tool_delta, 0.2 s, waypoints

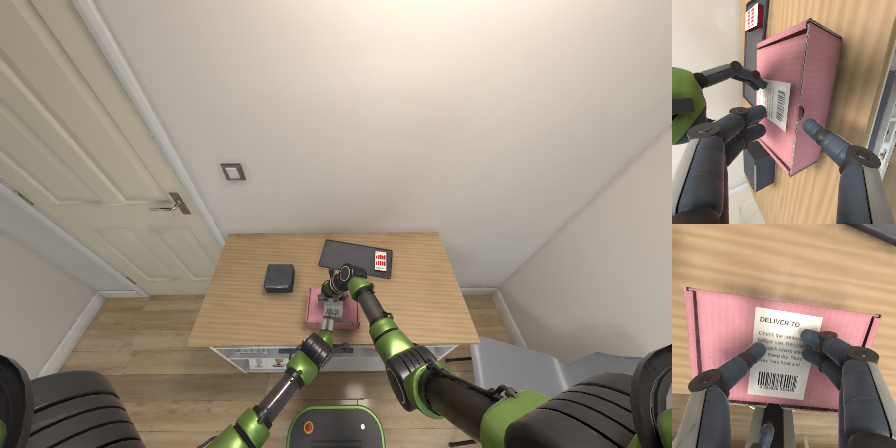R -11 938 433, 1 99 17, 98 -4 20, 39, tips 0 -29 146, 12 26 147, -12 27 147. L -20 919 319, 17 57 81, -3 82 -57, 40, tips 0 29 146, 12 -27 147, -12 -28 146. Base. Camera 1032, 0 74 67, 100 0 0

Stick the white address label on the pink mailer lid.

R486496482499500500507t500494501i500499500m500502500 L464491470500500500510t500505500i500495500m500494500 B500500500
